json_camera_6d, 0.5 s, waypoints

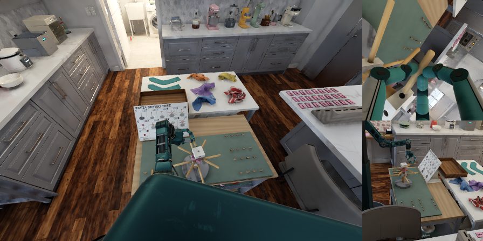R 70 109 827, 83 13 54, 47 -67 -57, 7, tips 0 -18 151, 8 4 147, -7 4 148. Base. Head -75 50. Camera 975, 0 -64 -77
{"arm": {"position": [0.070, 0.109, 0.827], "rotation": [-0.289, -0.731, 0.618, 0.473, -0.670, -0.572], "gripper": 0.007, "thumb": [0.000, -0.018, 0.151], "index": [0.008, 0.004, 0.147], "middle": [-0.007, 0.004, 0.148]}, "base": [0.000, 0.000, 0.000], "head": [-1.314, 0.872]}

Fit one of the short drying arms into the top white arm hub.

{"arm": {"position": [0.071, 0.115, 0.823], "rotation": [-0.289, -0.732, 0.617, 0.474, -0.669, -0.572], "gripper": 0.000, "thumb": [0.000, -0.003, 0.144], "index": [-0.001, 0.000, 0.141], "middle": [0.002, -0.001, 0.141]}, "base": [0.000, 0.000, 0.000], "head": [-1.309, 0.872]}
